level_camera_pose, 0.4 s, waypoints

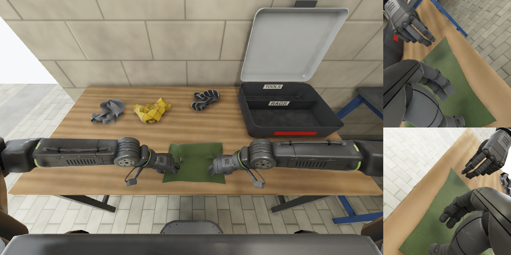R 109 550 199, 0 100 8, -100 0 6, 30, tips 13 17 104, 20 60 105, 5 60 105, -8 34 55, -18 33 49. L -93 551 205, 0 100 7, -100 0 -7, 30, tips 13 -18 105, 20 -61 105, 5 -60 105, -8 -34 55, -18 -32 50. Base. Head 0 52. Camera 603, 0 79 61, 100 0 0
R527637300500600508400500506030t500500500i500500500m500500500r500500500l500500500 L477638301500600507400500493030t500500500i500500500m500500500r500500500l500500500 B500500500 E500500

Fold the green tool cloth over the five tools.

R525644297500600500400500503030i500501500m500501500r500500501 L478644300500600500400500496031l501500500
